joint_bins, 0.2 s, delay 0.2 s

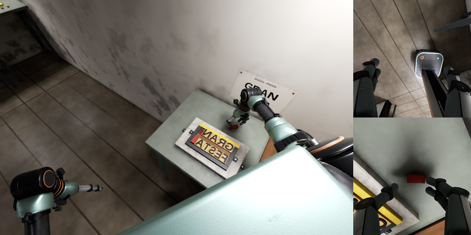R joints 10 40 65 40 -80 80, 433 -544 924, 0 0 -100, -10 -99 0, 56, tips 0 -37 146, 12 36 146, -12 36 147. L joints -8 12 118 13 -109 96, 363 279 1002, 0 0 -100, 0 -100 0, 126, tips 0 75 145, 12 -74 147, -12 -74 147. Torso joints 924. Base. Camera 119 -31 1676, 53 -24 -81, -41 -91 0

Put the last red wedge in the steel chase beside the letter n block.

132 125 117 125 133 130 114 128 128 128 128 128 128 128 128 128 128 128 128 128 128 128 255 128 128 128 128 128 128 128 128 128 128 128 128 128
